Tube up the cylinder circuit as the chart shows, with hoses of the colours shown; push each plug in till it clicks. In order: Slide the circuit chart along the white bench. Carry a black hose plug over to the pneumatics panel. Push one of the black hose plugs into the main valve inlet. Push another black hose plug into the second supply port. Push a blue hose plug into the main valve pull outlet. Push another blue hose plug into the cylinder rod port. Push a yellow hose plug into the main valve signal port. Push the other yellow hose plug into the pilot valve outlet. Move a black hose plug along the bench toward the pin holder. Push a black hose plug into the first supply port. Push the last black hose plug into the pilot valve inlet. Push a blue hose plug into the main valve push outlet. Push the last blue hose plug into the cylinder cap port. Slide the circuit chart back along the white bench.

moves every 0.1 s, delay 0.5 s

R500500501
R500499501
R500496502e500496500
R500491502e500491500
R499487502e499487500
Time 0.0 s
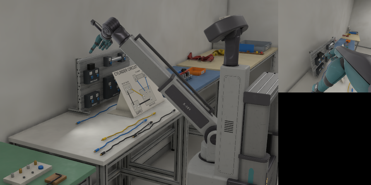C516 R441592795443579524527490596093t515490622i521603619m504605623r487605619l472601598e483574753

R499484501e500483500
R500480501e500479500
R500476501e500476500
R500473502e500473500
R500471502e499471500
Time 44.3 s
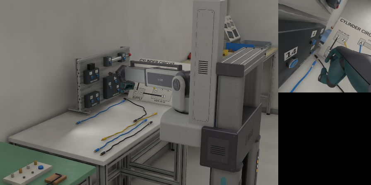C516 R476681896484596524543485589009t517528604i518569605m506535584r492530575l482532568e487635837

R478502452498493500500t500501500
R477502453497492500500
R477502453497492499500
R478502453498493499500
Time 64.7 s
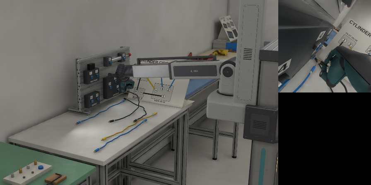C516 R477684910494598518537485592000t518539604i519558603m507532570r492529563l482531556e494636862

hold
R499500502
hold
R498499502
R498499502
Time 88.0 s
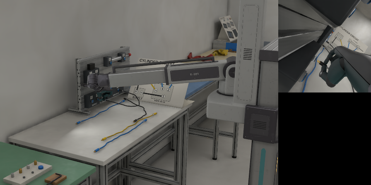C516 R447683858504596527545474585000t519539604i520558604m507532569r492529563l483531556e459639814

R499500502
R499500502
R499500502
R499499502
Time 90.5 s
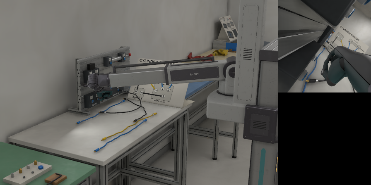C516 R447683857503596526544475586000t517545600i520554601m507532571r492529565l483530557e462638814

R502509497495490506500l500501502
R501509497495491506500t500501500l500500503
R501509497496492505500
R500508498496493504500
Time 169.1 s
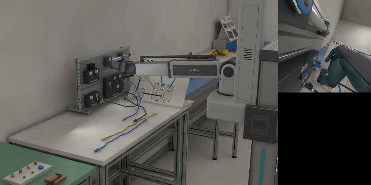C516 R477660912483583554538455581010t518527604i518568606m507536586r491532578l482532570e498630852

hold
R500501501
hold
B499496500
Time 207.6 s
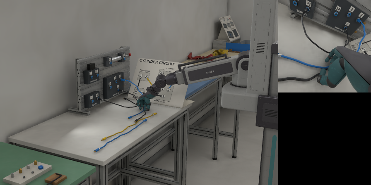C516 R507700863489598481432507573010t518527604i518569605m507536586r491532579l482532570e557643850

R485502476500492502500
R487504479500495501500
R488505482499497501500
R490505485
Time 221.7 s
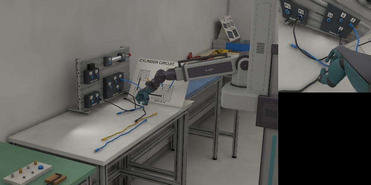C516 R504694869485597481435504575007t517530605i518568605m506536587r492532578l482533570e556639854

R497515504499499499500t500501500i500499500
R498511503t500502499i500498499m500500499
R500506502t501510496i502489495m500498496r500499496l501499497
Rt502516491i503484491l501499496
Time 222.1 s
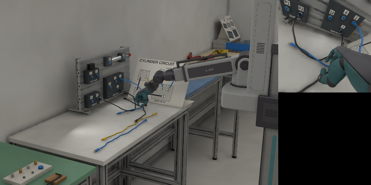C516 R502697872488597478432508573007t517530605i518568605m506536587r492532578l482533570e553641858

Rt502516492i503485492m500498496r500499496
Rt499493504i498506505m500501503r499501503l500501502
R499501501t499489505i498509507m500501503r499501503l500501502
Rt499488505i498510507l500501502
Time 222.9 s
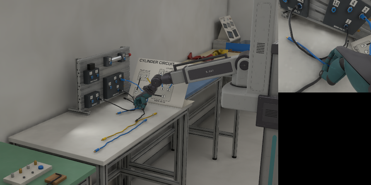C516 R501704873489596476431510572000t519540600i520557600m507535583r492530575l482531566e551646861

Rt500506498i500496499
Ri500496499
Rt500505499i500496499
Ri500496500
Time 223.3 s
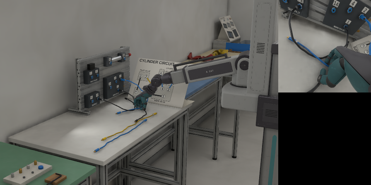C516 R501703873489596476431510572006t517528605i519562604m507536586r491531578l482532569e551646861

Rt500504500i500496500
Rt500504499i501496499
Rt500505499i501495498
Rt500505499i501495498
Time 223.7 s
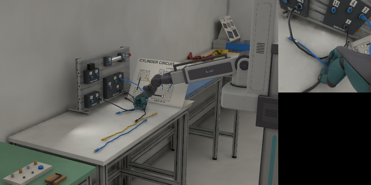C516 R501704873489596476431510572002t517531604i519559604m507536587r491531578l482532570e551646861

Rt500505500
Rt500502499i500498498
Rt501506497i501494496m500499497r500499497l501500499
Rt501510494i502490493m500498496r501499496l502499496
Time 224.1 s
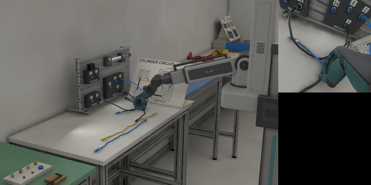C516 R501704873489596476431510572000t517534604i519555603m507536587r491531578l482532570e550646861

Rm500498496
Ri502490493m500498496r500499496l502499496
Rm500498496r500499496l501499496
Rm500498496r500499496
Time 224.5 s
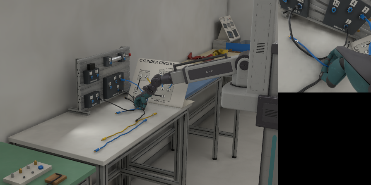C516 R501704873489596476431510572000t517537604i519555604m507536587r491531578l482532570e551646860

Rm500499496r500499496l501499496
Rm500499496r500499496l501500497
R501497502500501500500m500499496r500499496
R503490504499503499500m500499496r500499496l500500498
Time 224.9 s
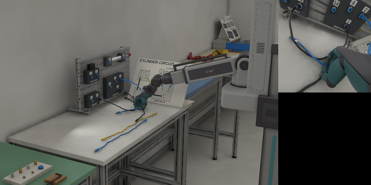C516 R501704873489597476431510572000t517538604i520554603m507534582r492530575l483531566e551646860

R507485507498504499500t501508495i501491494m500499496r500499496l500500498
R511483512498505499500t501505497i501494496r500500496
R514481516498505498500t500504498m500500497l500501499
R516479520497504498500m500501498
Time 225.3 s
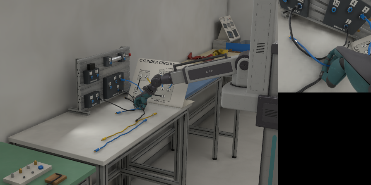C516 R501704873489597476431510572000t517538604i520554603m507533577r492529570l484530561e551646860

R515475519496503499500r500501498l500501501
R510470514496501500500i499494496r500501498
R505466508495500501500r500501498
R502464504495499502500t501505497i500493496l501500500
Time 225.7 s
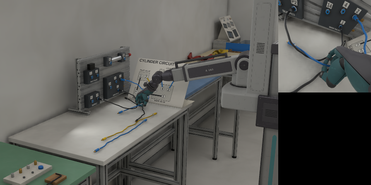C516 R504698876489596475435512575000t518538604i521555603m507531573r492528567l484530558e553641862

R500464501495498502500t501506496i501492495m500500499r500500498
R500464501495497502500t501507496i502491494
R499464500494497502500t501508495
R498465497494497503500t501509495i502490493
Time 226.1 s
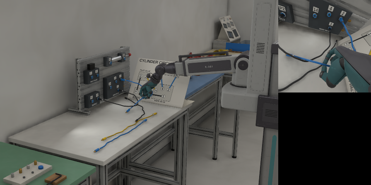C516 R510687883489595470439517577000t518538604i521555604m507532571r492529565l483531557e558631869

R496474489495494502500i502489493
R493486477497490501500
R491499469499489501500
R490509468500490501500t501510494
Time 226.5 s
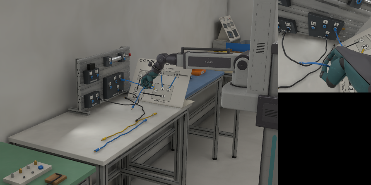C516 R511670884487592463436521574000t517538604i519555604m507532570r492529565l483531557e560619872

R489517471501494501500
R489523475502498501500
R490528480503501502500
R491531485504502502500
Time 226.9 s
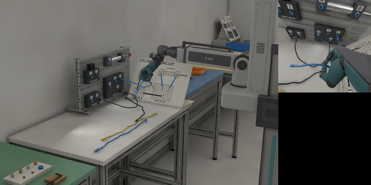C516 R509659877488589456429524567000t518538604i521554604m507532570r493529564l483531557e559610872

R495533491505502501500
R499535498506502500500
R503534504506501500500
R504531507506501500500
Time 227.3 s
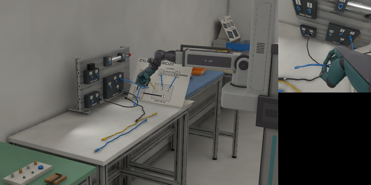C516 R505666864491590457423521560000t518538604i521554604m507532570r493529564l483531557e556616863

R505527508506501499500
R504525507505500499500
R504522506505500499500
R503519506505500499500t501507496i501492494r499500498
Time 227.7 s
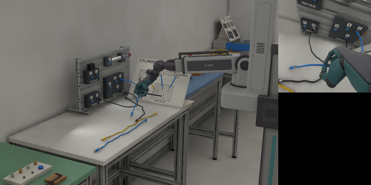C516 R502681860489593464424516564000t518538604i521554604m507532570r493529564l483531557e555628856

R503515505505499499500t500506497i500493495
R503514505504499499500t501504498i501494496
R501508503m500500501r500500499l500500501
R500503502501500500500
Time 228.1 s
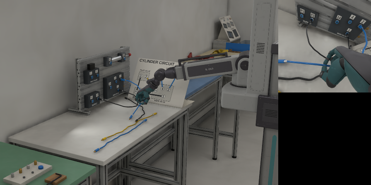C516 R504693863490596472425511565000t518538604i521554604m507532570r493529564l483531557e556638855

R500501501
hold
Rl501500501
hold
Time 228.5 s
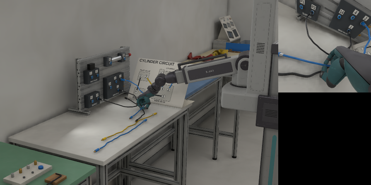C516 R506701865491597479424507565000t517538604i519555604m507532570r492529564l483531557e556644854

hold
hold
Rt500502498i500496497m500501502r499500501l500500502
Rt500497501i499503500m500502508r499500504l501499505
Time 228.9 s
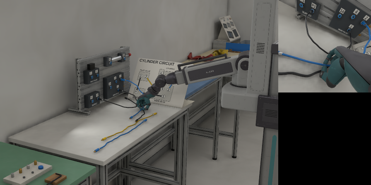C516 R506702865491598480424506565000t518538604i521555604m507532571r492529564l483531557e557645854

Rt500491500i498511501m500502512r499501510l500500508
Rt500490500i497513502m500503510r500501507l499502511
Rt500491500i498511502m500503508r500501504l499502509
Rt500496500m500501503r500501503
R500500501t500499500i500501500m499501503r500501503
Rr499501503l501501502
Rm500500502
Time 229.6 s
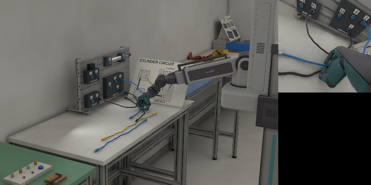C516 R506702865491598480424506565000t517533604i519561604m507534580r492529571l483530563e557645854

Rm500500501
hold
hold
hold
R499490494
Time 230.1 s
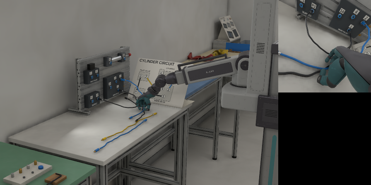C516 R506702865491598480424506565010t517527604i518568605m506536586r491531577l482532570e557645854

R498480485500499500500
R493482478501494501500
R488489474501489502500
R486495474501487503500
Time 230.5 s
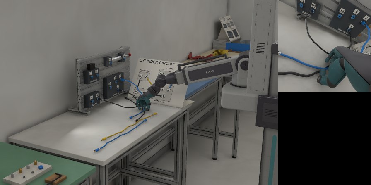C516 R506702865491598480424506565010t517527604i518568605m506536587r491531578l482532570e557645854

R486498476500487503500
R486500476500488503500
R486502476500490503500
R487504477500494502500
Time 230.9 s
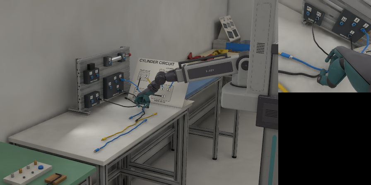C516 R504695857491598481420505560010t517527604i518568605m506536587r491531578l482532570e556640849

R490505480499497501500
R492505484
R493504488
R496503493
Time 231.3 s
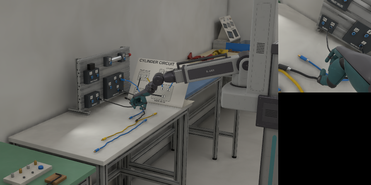C516 R498694846491598481410501545010t517527604i518568605m506536587r491531578l482532570e553640844

hold
R500500501500500500500
hold
hold
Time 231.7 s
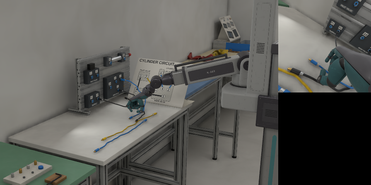C516 R493697837491597480409500541010t517527604i518568605m506536587r491531578l482532570e549642838

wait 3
R496502499500502500500
R493504496500503500500
R491506493499503500500
R490507493499504500500
R492509496500504500500
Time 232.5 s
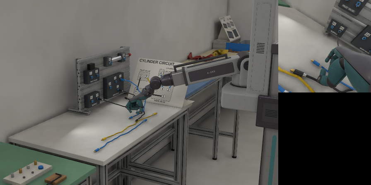C516 R493697836491597480409500541010t517527604i518568605m506536587r491531578l482532570e548643836

R494510498500503500500
R493506501500504500500
R492503505500505500500
R494503505500504500500
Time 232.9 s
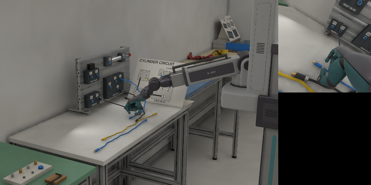C516 R490699834490597480410500544010t517527604i518568605m506536587r491531578l482532570e546644834

R496504504500503500500
R498504502500502500500
R499504501
hold
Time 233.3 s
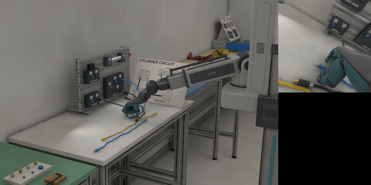C516 R487702833489597480413500549010t517527604i518568605m506536587r491531578l482532570e542647831

Ri499501501
hold
hold
Rt500503500i500497500
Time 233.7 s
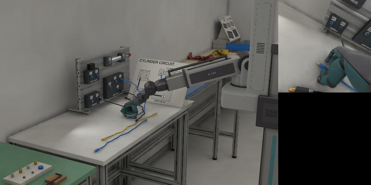C516 R485704834488597481416500554010t517527604i518568605m506536587r491531578l482532570e540648831

Rt500505500i500496500
hold
Ri500496500
Rt500502501i500496500
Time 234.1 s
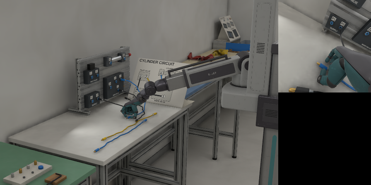C516 R485704834488597481416500554010t517527604i518568605m506536587r491531578l482532570e540649831

Ri500496500
Rt500502501i501496500
Rt500503501i501496500
Rt500503501i501496499
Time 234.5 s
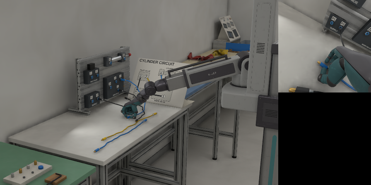C516 R485704834488597481416500554004t517531603i518564604m506536587r491531578l482532570e540649831

Rt500501501i500498500
Rt500503498i500496497m500500499r500500499l501500499
Rt501508496i502491494m500498496r501499496l501499496
Rt501512494i503488492l502499496
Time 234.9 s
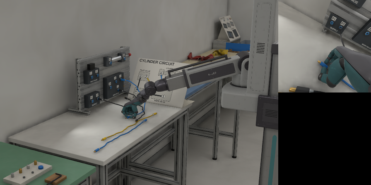C516 R485704834488597481416500554000t518533603i519560604m506536587r491531578l482532570e540649831

Rm500498496r500499496l502499496
Rt501512494i502487492m501498496r500499496l502500496
Rm501498496r500499496l501500496
Rm500499496r500499496l501499496
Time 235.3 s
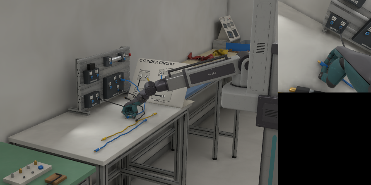C516 R485704834488597481416500554000t518536603i519558604m506536586r491531578l482532570e540649831

Rm500499496r500499496l501499496
Rm500499496r500499496l501500496
R500499502m500499496r500499496
R502493503m500499496r500499496
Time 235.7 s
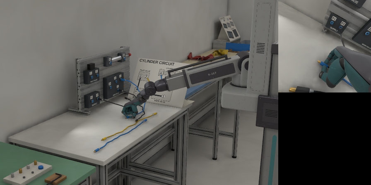C516 R485704834488597481416500554000t518537603i519557603m507533581r492530573l483531564e540649831

R507489506499499499500t500510494i502489493m500500496r500500496l500500498
R514489510498497498500t500505497i501492496
R520492514498496497500t500504497i501494496m500500497r500500497
R524497516498496496500m500501498
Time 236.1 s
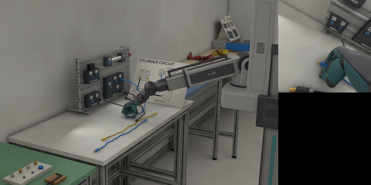C516 R485704834488597481416500554000t518537603i519557603m507532576r492529569l484530559e540649831

R525499516497496495500m500501498r500501498
R523500516498496496500i501493496
R520501514498496497500i501492496
R518502513498497496500i501493496
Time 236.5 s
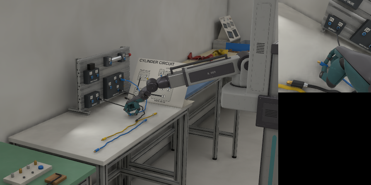C516 R489700836490597479414502551000t517537604i519557604m507532572r492528565l483531556e543645833

R515502511499498497500
R512502509499498498500
R508502506499498498500
R504501503
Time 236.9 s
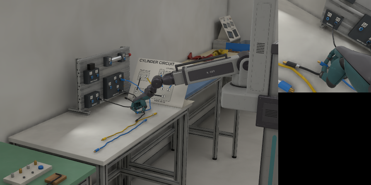C516 R500699843497597476412509546000t518537603i519558604m507533570r492529564l483531556e551643841

hold
hold
R499500501
hold
